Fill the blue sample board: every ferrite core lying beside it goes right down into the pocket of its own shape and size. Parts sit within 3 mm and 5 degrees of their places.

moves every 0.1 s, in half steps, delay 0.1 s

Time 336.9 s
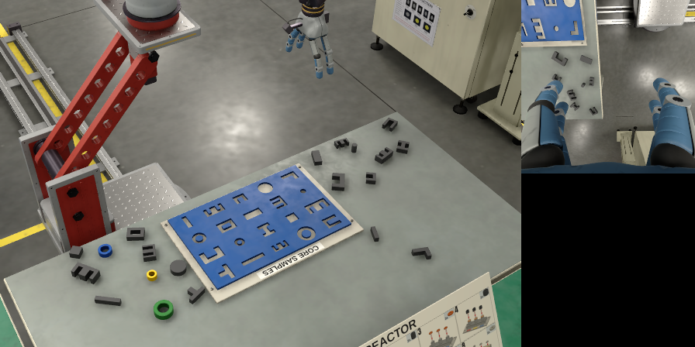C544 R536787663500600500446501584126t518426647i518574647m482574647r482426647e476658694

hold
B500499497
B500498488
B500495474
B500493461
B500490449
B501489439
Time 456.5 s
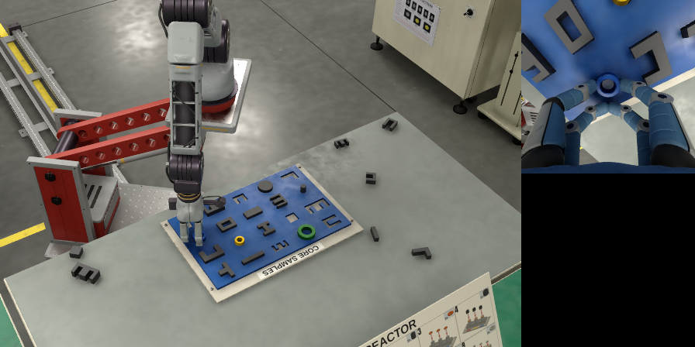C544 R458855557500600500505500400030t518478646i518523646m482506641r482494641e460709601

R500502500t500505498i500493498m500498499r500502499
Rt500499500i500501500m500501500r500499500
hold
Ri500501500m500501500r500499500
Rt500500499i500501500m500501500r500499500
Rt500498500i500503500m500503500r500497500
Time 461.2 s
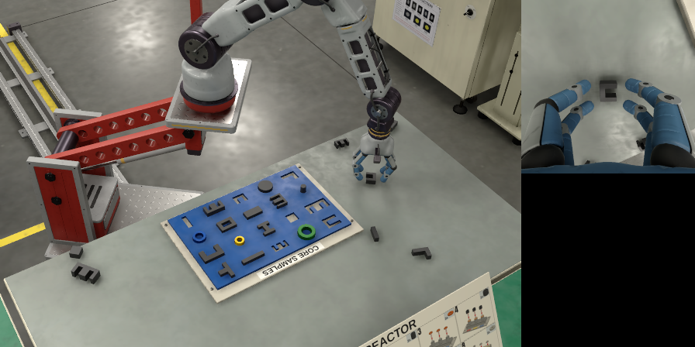C544 R583855619500600500401500510046t518470647i518531647m482530647r482470647e536714642

Rt500510500i500488500m500494500r500506500
Rt500505500i500495500m500494500r500506500
Rt500501500m500498500r500502500
Rt500505498i500492497m500491497r500509497
Rt500511496i500484494m500484494r500516494
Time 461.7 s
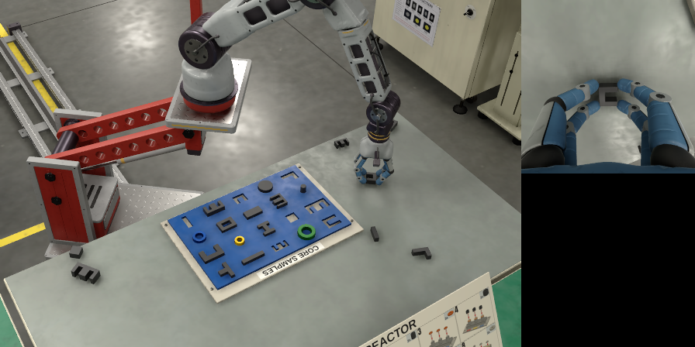C544 R583858619500600500401500510025t518480646i518521647m482521647r482480647e537715641

Rt500513495i500481492m500480492r500520492
Ri500482493
Rr500520492
Rt500512495i500482493m500481492
Rm500480492r500521492
Rt500513495i500481493
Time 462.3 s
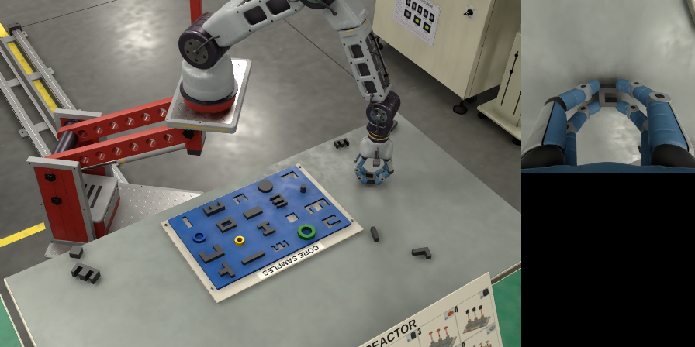C544 R583858619500600500401500510022t519482645i518519646m482519646r482480646e537715641

R500494500i500480492r500522491
R500484500m500479491
R488464498502492501500m500478491r500523491
R468442492502478501500
R439440484500458500500
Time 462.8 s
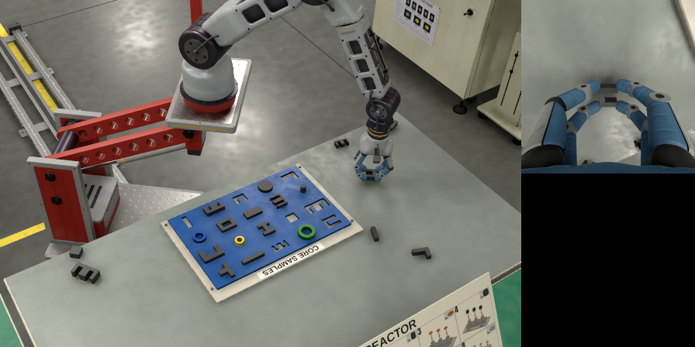C544 R582853618500600500400500507021t519482646i518519646m482519646r482481646e536713642

R409460475500438500500
R387482470500424500500
R379494468500418500500
R376498469500416500500
R376500469502414501500
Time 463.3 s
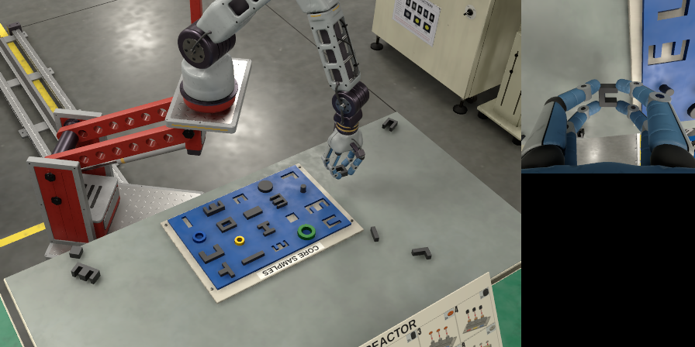C544 R557846612500600500413500450021t519482646i518519646m482519646r482481646e520701639

R376498469500414500500
R376500469500414500500
R376500469500414500500
R377500467499414502500
R376500469499414502500
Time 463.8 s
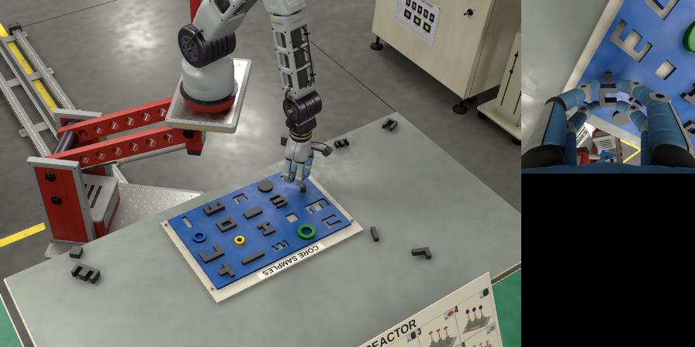C544 R526846604501600500469500405021t519482646i518519646m482519646r482481646e504696632

R376500469499414502500
R379502468500416500500
R385506469500420500500
R403518474499432502500
R432530483499452502500
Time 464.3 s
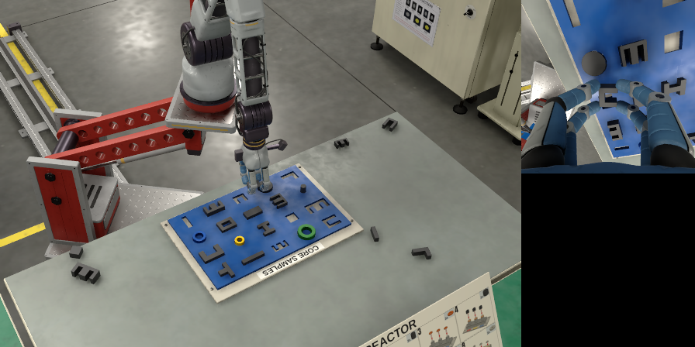C544 R495846596501600500539500408021t519482646i518519646m482519646r482481646e486694624

R463534489501472503500
R485524494
R496514498
hold
hold
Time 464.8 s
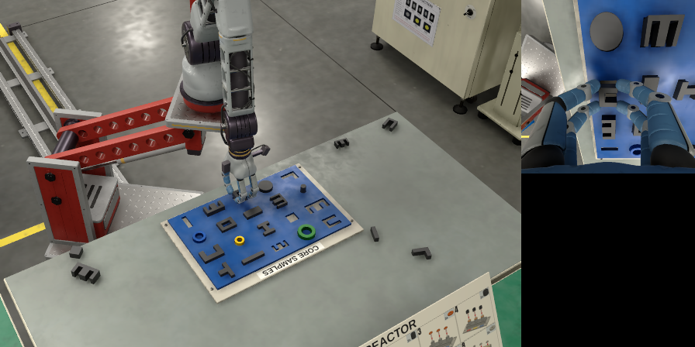C544 R488853594500600500554500416021t519482646i518519646m482519646r482481646e482698615

hold
hold
hold
R502500501
R502502501500498500500
R502504501
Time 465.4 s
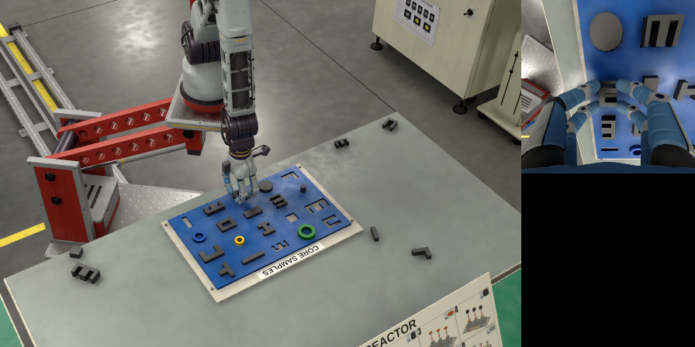C544 R488853594500600500554500416021t519482646i518519646m482519646r482481646e482698616

R502508501
R502510501
R500512500
R500508500
R500504500
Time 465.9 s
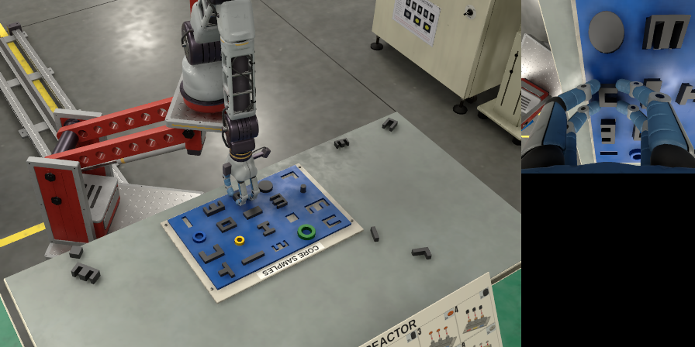C544 R489855595500600500555500416021t519482646i518519646m482519646r482481646e483700614

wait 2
R500502500t500507498i500490497m500489497r500512496
Rt499500500i500499500m500499500r500501500
R500502500t500499500i500501500m500501500r500499500
hold
Rt500500499m500501500r500500499
Rt500499500i500501500m500501500r500499500
Rt500496500i500504500m500505500r500496500
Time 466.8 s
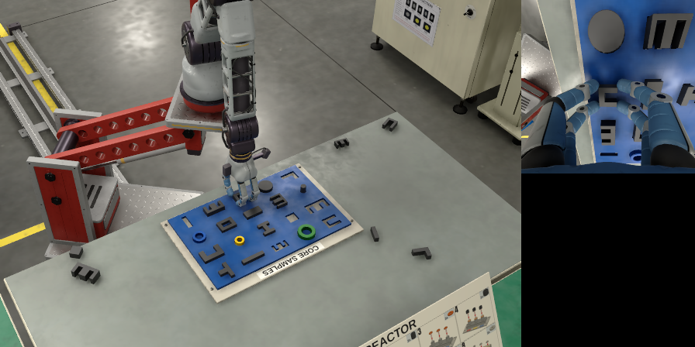C544 R489855595500600500555500416026t519480646i518521646m482520646r482478646e483700613

Rt500496500i500505500m500506500r500496500
Rt500498500i500505500r500496500
Rm500504500r500497500
R500498500t500497500i500506500m500506500r500494500
R500492500t500494500i500509500m500510500r500491500
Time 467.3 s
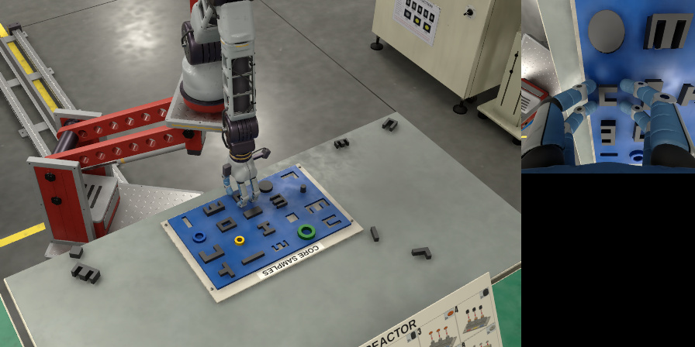C544 R489855595500600500555500416034t519476646i518525646m482525646r482474646e483700613

R510482507500488500500t500494501i500507501m500507501r500494501
R526470520500472500500i500502501m500502501r500498501
R550468542500446500500r500501500
R572478560501418498500t500499500m500498500
R590490574501398498500
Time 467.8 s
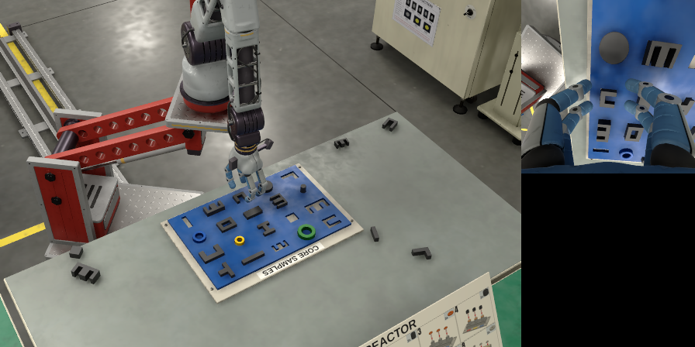C544 R494850599500600500570500428047t519469647i518532647m482533647r482467647e486696620

R597496578501392498500
R600500581500388500500
R600500581501388498500
R601500582501388498500
R600500581501388498500
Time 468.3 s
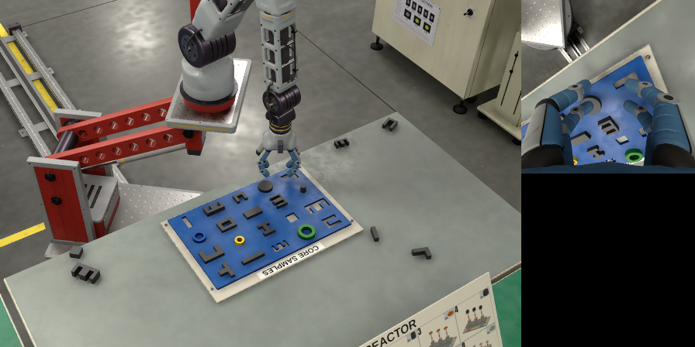C544 R518849618500600499599500513048t519469647i518532647m482532647r482468646e504694634

R601502582502388501500
R600500581503388499500
R602500581503390499500
R601500580501390498500
R599502579501390498500
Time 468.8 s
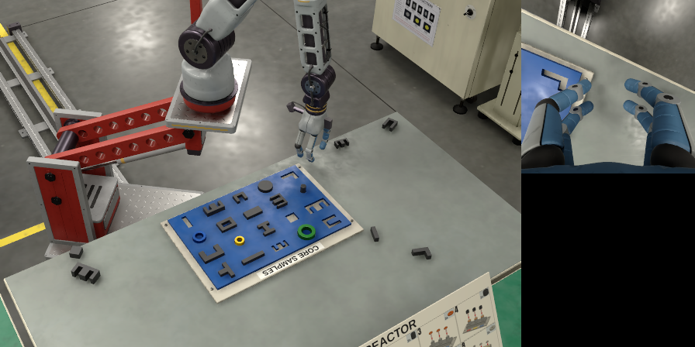C544 R546849641499600500536501593048t519469647i518532647m482532647r482468646e521696654

R595504577503394499500
R579508564503412499500
R556514545503440499500
R528514524501466498500
R513512509
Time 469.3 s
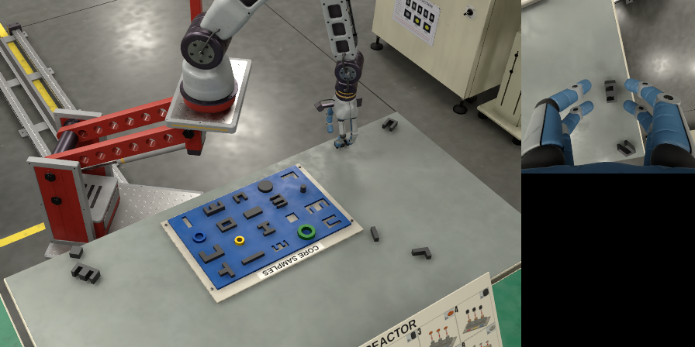C544 R564850656500600500466500594048t519469647i518532647m482532647r482468646e529700663

hold
R500502500500500500500
hold
hold
hold
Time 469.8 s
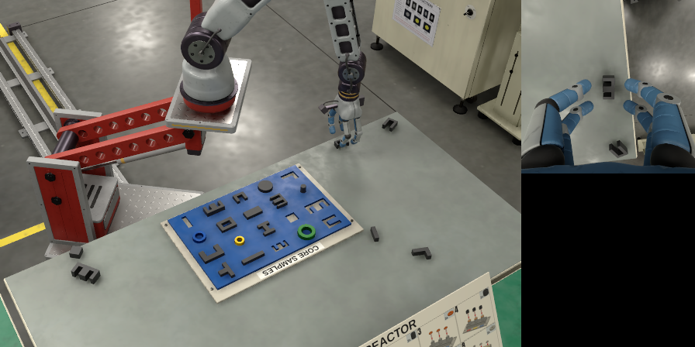C544 R566852657500600500460500592048t519469647i518532647m482532647r482468646e531702664

hold
R498516499500502500500t500504500i500496500m500497500r500503500
R497530501500504500500t500507500i500493500m500493500r500507500
R497532501t500510500i500490500m500490500r500510500
R499522502t500510500i500489500m500489500r500511500
R500512500t500505500i500489500m500489500r500511500
Rt500505500i500495500m500495500r500505500
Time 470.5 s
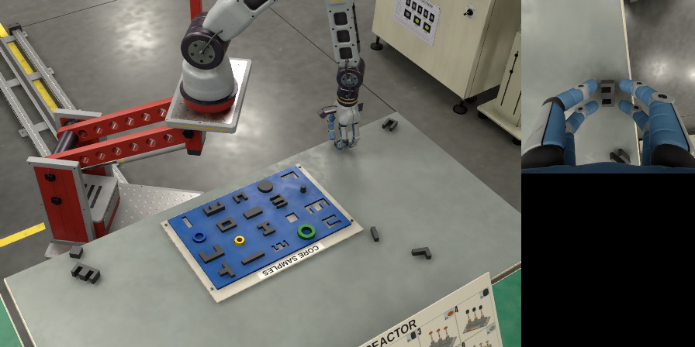C544 R565857657500600500462500593027t519479647i518522647m482522647r482478647e535705663

Rt500505500i500496500m500495500r500505500
Rt500505499i500494498m500494498r500506498
Rt500509496i500484494m500485494r500515494
Rt500514493i500478489m500479490r500520490
Rt500512494i500481491m500481492r500518492
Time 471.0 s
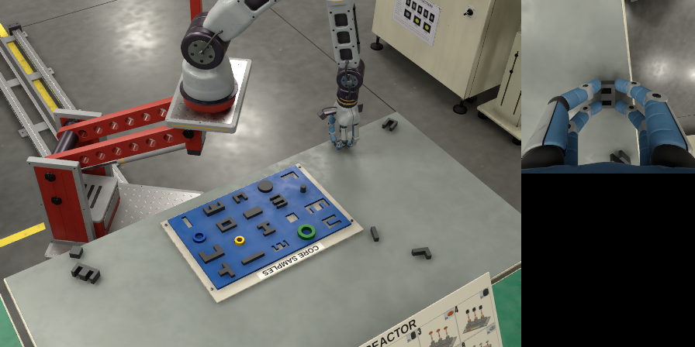C544 R565858657500600500462500593016t519484646i518516646m482516646r482484646e535706663

Rt500513494i500480490m500480491r500519491
Rt500514494i500479491r500520491
Rm500479491
hold
R500494500
R501484498500502500500
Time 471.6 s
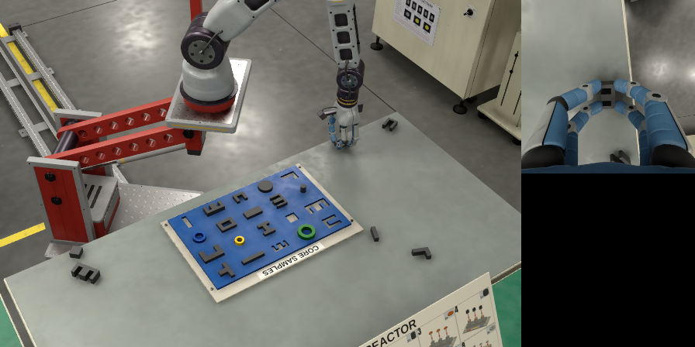C544 R565858657500600500462500593016t519484646i518515646m482516646r482484646e535706663

R495464488500510500500
R485442468500526500500
R471440440500548500500
R459460411500572500500
R449484390500588500500
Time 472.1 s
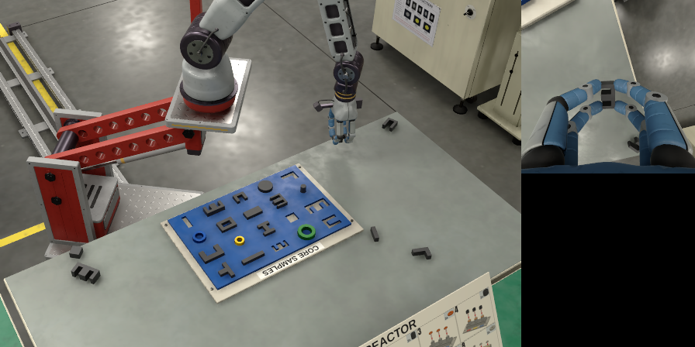C544 R561847649500600500485500599016t519484646i518515646m482516646r482484646e526699661

R445496381500596500500
R443500380499598502500
R444500378499598502500
R444500378499598502500
R444500378499598502500
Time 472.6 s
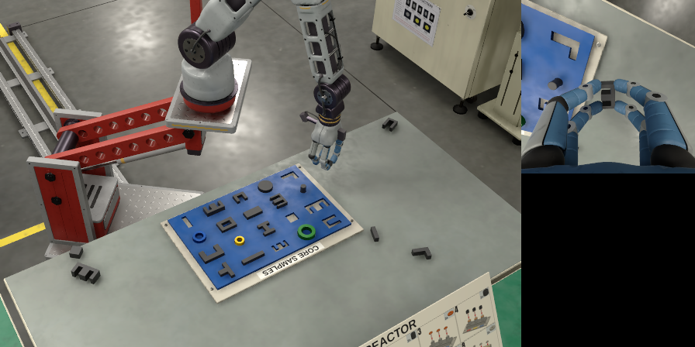C544 R547846619500600501563499577016t519484646i518515646m482516646r482484646e516697643

R444500378499598502500
R444500378497598501500
R444500378497596501500
R444500378499596502500
R444500378499598502500
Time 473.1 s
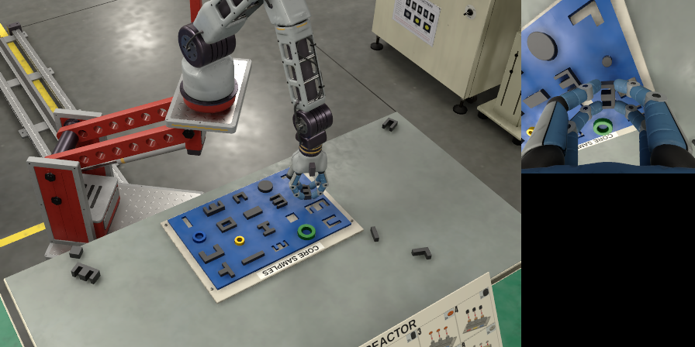C544 R533846588500600500600500503016t519484646i518515646m482516646r482484646e506700626

R446500379499598502500
R447504382497596501500
R447508385497592501500
R455516404499578502500
R469528434500554500500
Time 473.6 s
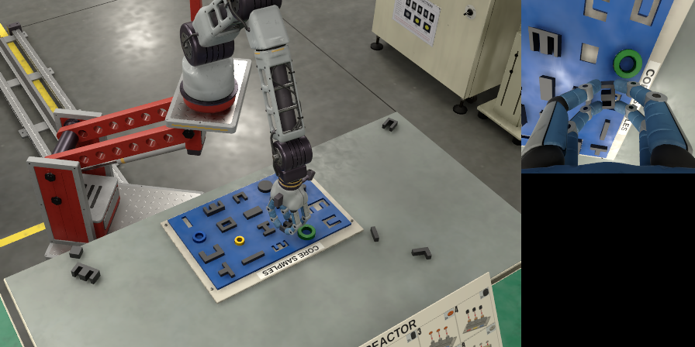C544 R519847558500600500570500428016t519484646i518515646m482516646r482484646e496707610

R485532465498530499500
R492524485497512501500
R497512496
hold
R502502501
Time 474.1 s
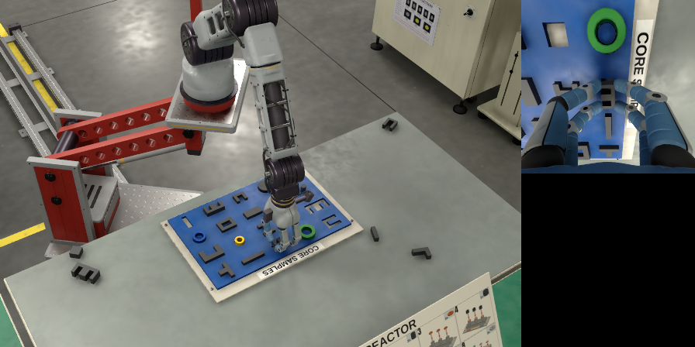C544 R516852551500600500555500416016t519484646i518515646m482516646r482484646e494713603

R502500501
hold
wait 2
R500502500
R502506501
R502510501
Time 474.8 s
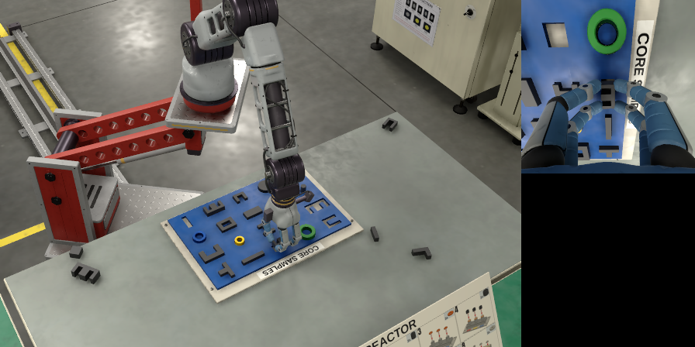C544 R516853552500600500555500416016t519484646i518515646m482516646r482484646e495713603

R500510500
R498510499
R500508500
hold
hold
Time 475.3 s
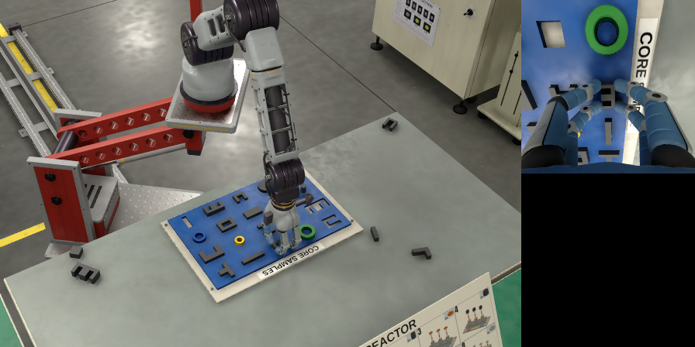C544 R516855552500600500555500416016t519484646i518515646m482516646r482484646e495715602

R500502500t500511496i500484494m500484494r500516494
Rt500504499i500494498m500494498r500505498
Rt500499500i500501500m500501500r500499500
R500504500
Rt500499500i500501500m500501500
Ri500501500m500501500r500500499
Rt500497500i500503500m500503500r500498500
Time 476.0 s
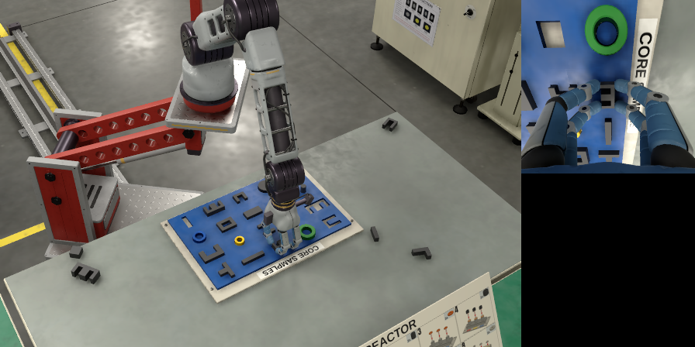C544 R516855552500600500555500416019t519482646i518517646m482517646r482482646e495715602

Rt500495500i500505500m500505500r500496500
hold
Rt500496500m500505500
R500500500t500495501i500507501m500507501r500495501
R502492501t500490501i500511501m500511501r500490501
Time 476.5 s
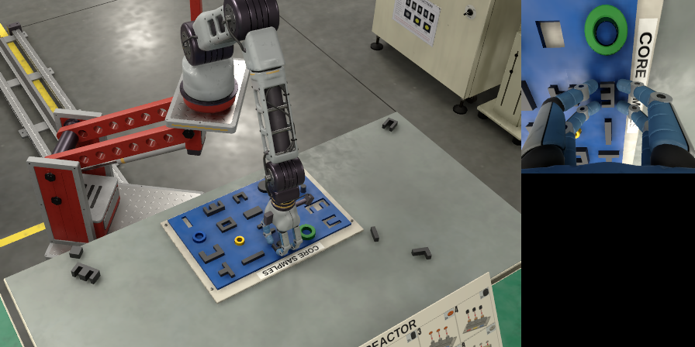C544 R516855552500600500555500416026t519478646i518520645m482521645r482479646e495715602

R508482511500492500500t500488501i500516501m500514501r500485501
R519468528500478500500t500490500m500511500
R537468555500458500500t500493500i500508500m500508500r500491500
R557476582500436500500m500504500
R570490600500420500500r500498500
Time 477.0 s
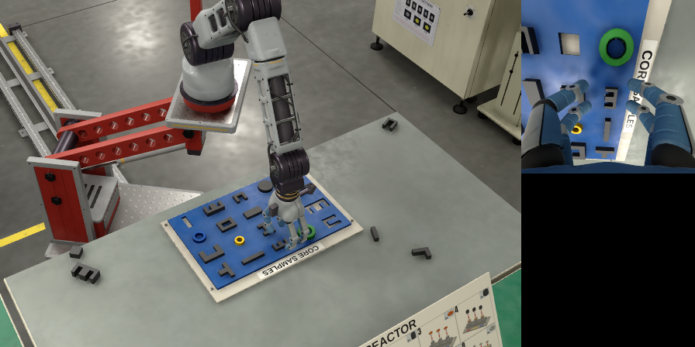C544 R520850557500600499566500425057t519464647i518537647m482536646r482464647e497710607

R575496607501414498500
R576500610503412499500
R575500611502412501500
R576500610500412500500
R576500610501412498500
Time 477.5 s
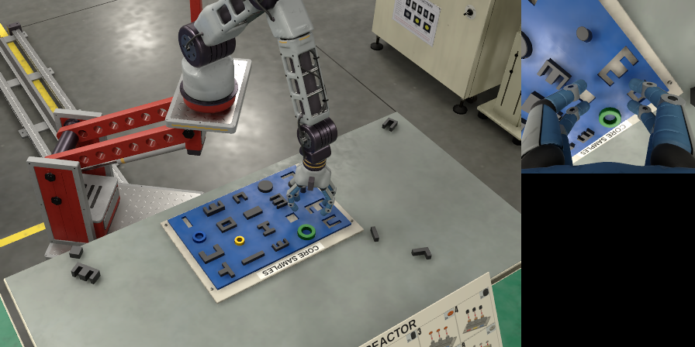C544 R540849586499600499600500497060t519462647i518538646m482538646r482462647e511704624

R576500610503412499500
R576500610503412499500
R577500608501412498500
R577500608501412498500
R576500610500412500500
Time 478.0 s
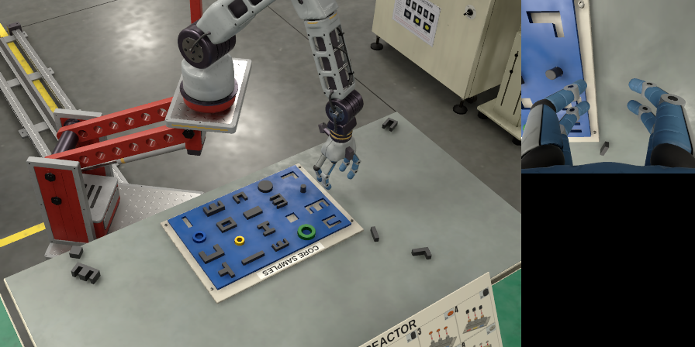C544 R560849614500600499574500568060t519462647i518538646m482538646r482462647e523703640

R576500610502412501500
R576500610503412499500
R576500610503414499500
R577500608501414498500
R577500608500412500500
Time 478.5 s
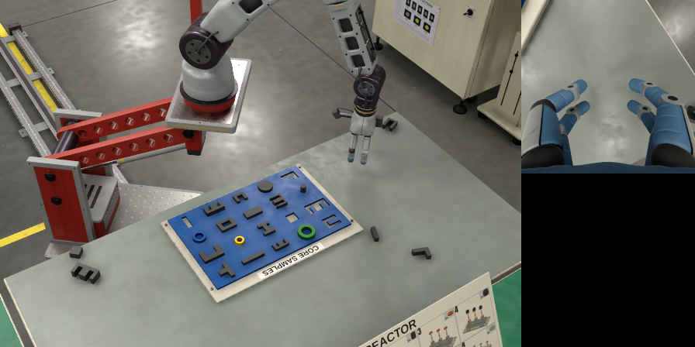C544 R577849639500600500514500599060t519462647i518538646m482538646r482462647e532705654

R576500610502412501500
R578502611503412499500
R575502607503414499500
R572504603501418498500
R559508585501430498500
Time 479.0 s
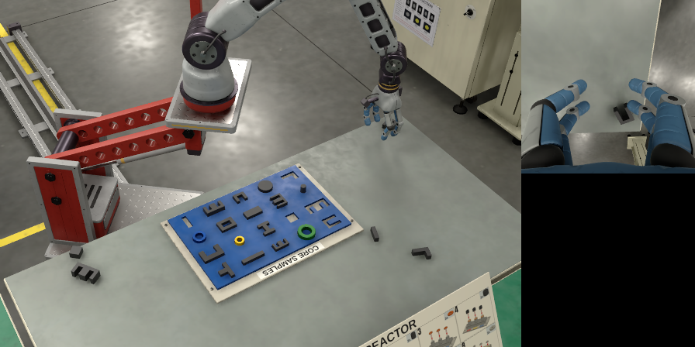C544 R598849669499600500435500576060t519462647i518538646m482538646r482462647e542712674

R541514560501452498500
R524514533502474501500
R509512514502490501500
hold
R498502499501500498500
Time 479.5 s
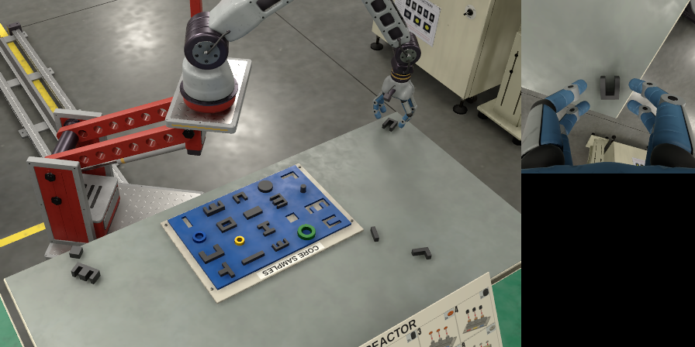C544 R606851680499600500415499553060t519462647i518538646m482538646r482462647e546716679

hold
hold
hold
hold
R499516502500502500500t500504500i500497500m500497500r500504500
R496530503500504500500t500507500i500493500m500493500r500507500
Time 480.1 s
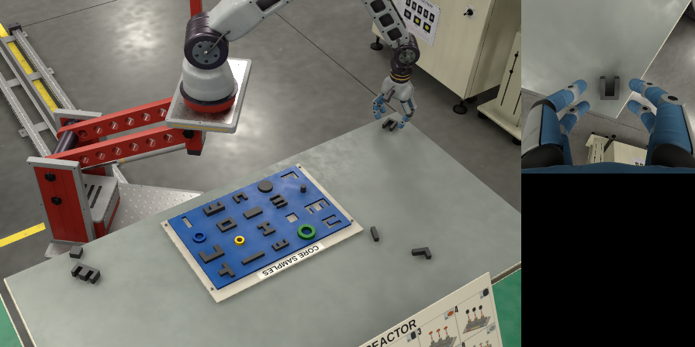C544 R606852680500600500415500553060t519462647i518538646m482538646r482462647e546716679

R496534503500504500500t500510500i500490500m500490500r500510500
R497522501t500511500i500489500m500489500r500511500
R500512500t500506500i500489500m500489500r500511500
Rt500505500i500495500m500495500r500505500
Rt500501500r500501500
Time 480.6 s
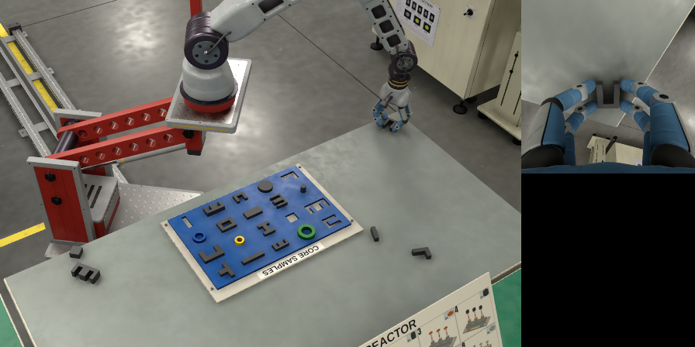C544 R605858680500600500416500555033t519475647i518524647m482524647r482476647e549719679

Rt500506498i500494498m500494498r500507498
Rt500511496i500485495m500485495r500516494
Rt500516494i500477491m500477491r500524491
hold
Rr500522492
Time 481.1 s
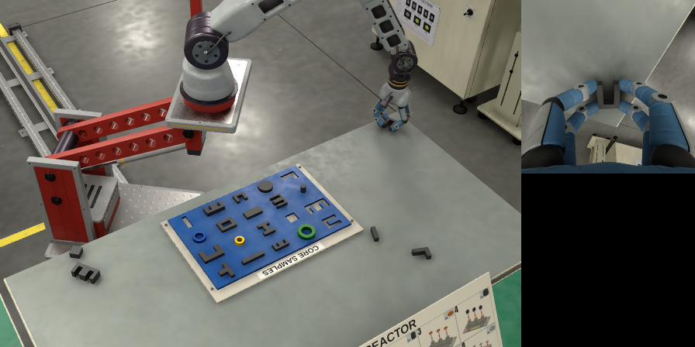C544 R605858680500600500416500555029t519478646i518523646m482523646r482478646e549719679

Rr500521492
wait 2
R500490500
R497478496500504500500
R490460481500520500500
R480450460499538502500
R466456431499566502500
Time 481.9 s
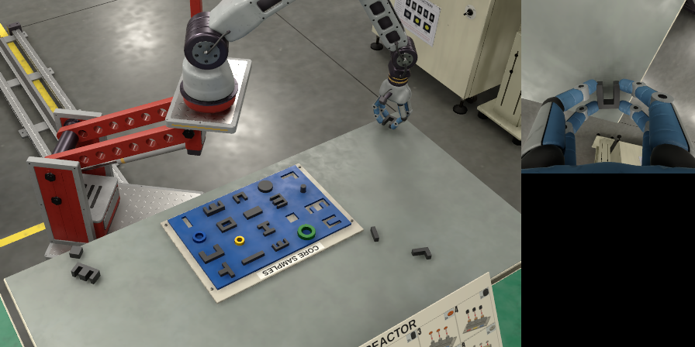C544 R604852678500600500421500562029t519478646i518523646m482523646r482478646e546717678

R455476409500588500500
R447492394500600500500
R444496392499604502500
R445500390499606502500
R445500390497606501500
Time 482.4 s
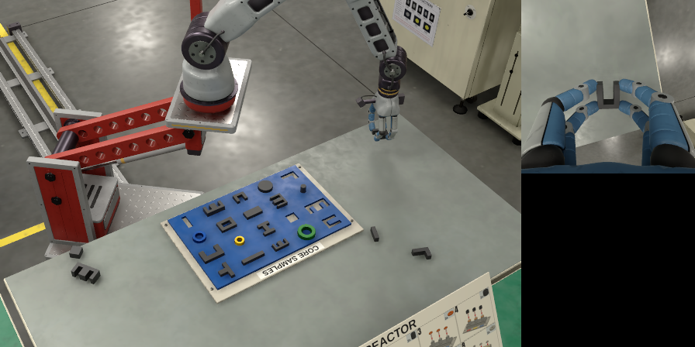C544 R592848654500600501489499599029t519478646i518523646m482523646r482478646e539709665

R446500391497606501500
R444498392499606502500
R445500390500606500500
R445500390500606500500
R446500391497606501500
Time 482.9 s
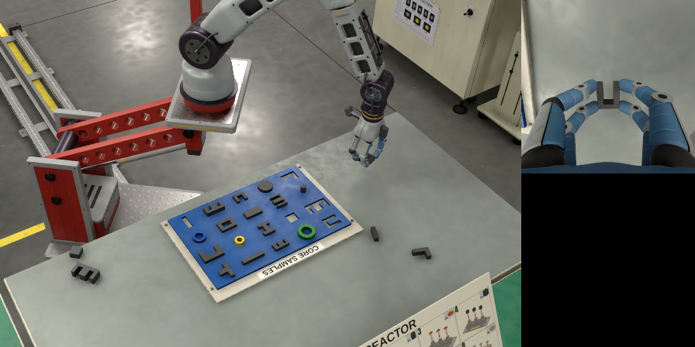C544 R578848626500600501573499569029t519478646i518523646m482523646r482478646e531706649

R446500393499606502500
R446500393499606502500
R445500390499606502500
R445500390497604501500
R444500392497604501500
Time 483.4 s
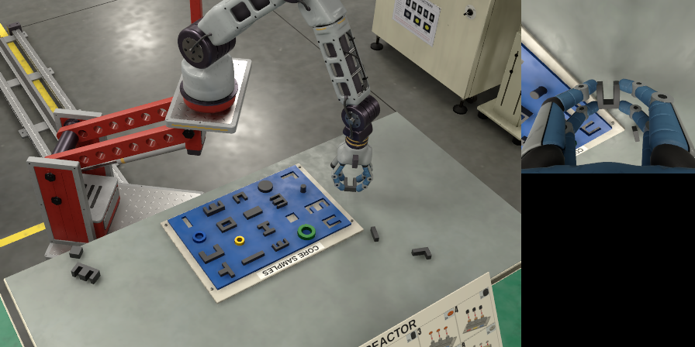C544 R564848599500600501599500483029t519478646i518523646m482523646r482478646e523707633

R448502396499602502500
R452508403499594502500
R464516427500572500500
R477522454498546499500
R491520479497522501500
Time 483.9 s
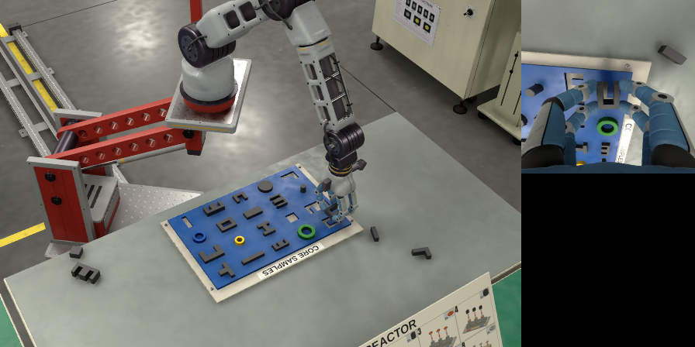C544 R552850576500600501559501419029t519478646i518523646m482523646r482478646e516711619

R497512492
R500504500
hold
hold
hold
hold
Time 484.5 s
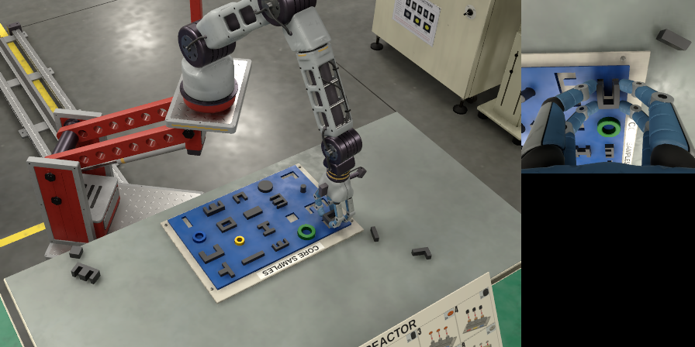C544 R551852574500600500554500416029t519478646i518523646m482523646r482478646e516713616

R500500500
R500502500
R500506500
R500508500
R500510500
R500510500
R499510502
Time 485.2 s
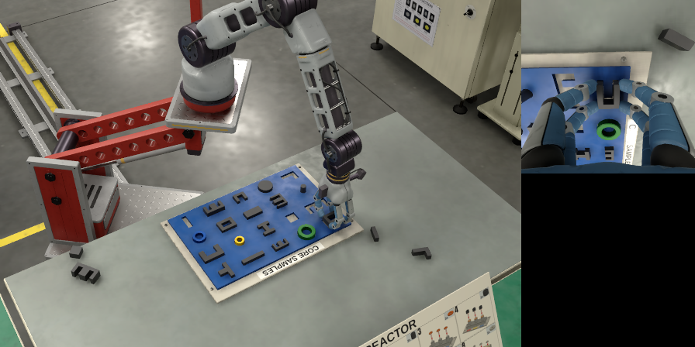C544 R551854574500600500554500416029t519478646i518523646m482523646r482478646e516714616

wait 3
Rt500511497i500484495m500484495r500516495
R500502500t500504499i500494499m500494499r500506499
Rt500499500i500501500m500501500r500499500
hold
Ri500501500
Rt500499500m500501500r500499500
Rt500497500i500503500m500503500r500497500
